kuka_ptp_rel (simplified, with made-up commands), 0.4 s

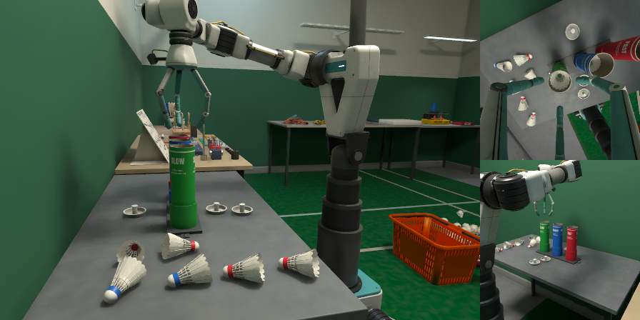R joints 108 8 -99 63 -74 91 19, 599 81 302, 0 0 -100, -83 -56 0, 77, tips 0 -45 199, 39 22 199, -39 22 199. Torso joints 318. Base. Camera 699 935 374, -29 -94 -20, -96 29 2

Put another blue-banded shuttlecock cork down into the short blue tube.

GRIP(77.7)
SET_base({forward 0.0, left 0.5, turn_left 0.04})
